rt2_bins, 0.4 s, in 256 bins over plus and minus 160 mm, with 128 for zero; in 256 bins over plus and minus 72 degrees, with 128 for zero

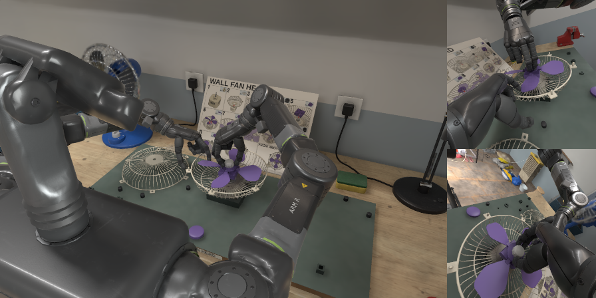R 542 4 144, 0 0 -100, -38 93 0, 25, tips 15 24 125, 24 64 126, 6 63 125, -10 40 66, -21 39 60. L 549 120 106, -23 -41 -88, -48 84 -26, 47, tips 15 -4 125, 15 -89 125, 6 -44 74, -10 -40 66, -22 -39 59. Base. Camera -187 -304 714, 76 34 -55, 40 -92 -1

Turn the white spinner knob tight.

0 128 128 128 128 128 128 242 130 151 120 127 120 124 127 120 124 128 128 126 128 128 125 128 128 128 128 128 128 129 128 128 128 128 128 128 128 128 128 128 128 128 128 128 128 128 128 128
